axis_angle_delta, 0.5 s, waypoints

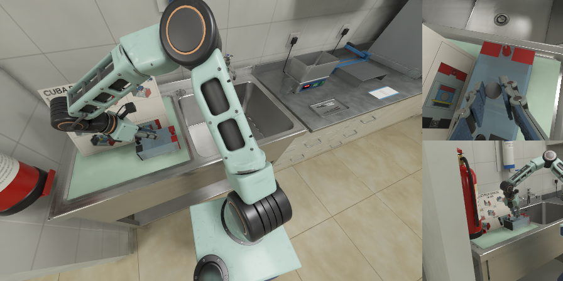R 414 270 105, 33 -45 -83, -80 -60 0, 25. Base. Camera -9 118 582, 57 -14 -81, -24 -97 0

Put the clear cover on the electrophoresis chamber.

position: 0.0 0.0 -0.1; rotation: 0.97 -0.24 0.00 0.5; gripper: 4.8
